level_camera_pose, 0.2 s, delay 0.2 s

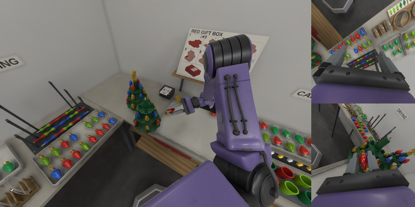R 93 469 394, -92 36 -13, -36 -70 62, 28. L -553 286 108, 0 100 0, -96 0 -27, 94. Base. Head -28 46. Camera 711, 0 72 69, 100 0 0
R523617348408536487464430562028 L362572277500600500404500473094 B500500500 E500500

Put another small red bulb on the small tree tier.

R515613348413537467458410509023 E500499
